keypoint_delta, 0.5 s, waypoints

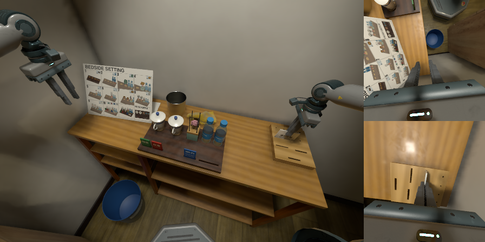R 541 582 444, 0 100 0, 30 0 95, 3. L -455 380 467, 0 100 0, -30 0 -96, 30. Base. Camera 657, 0 74 67, 100 0 0

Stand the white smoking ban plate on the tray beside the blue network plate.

R436431479501500504499500496 L500500499 B500500500
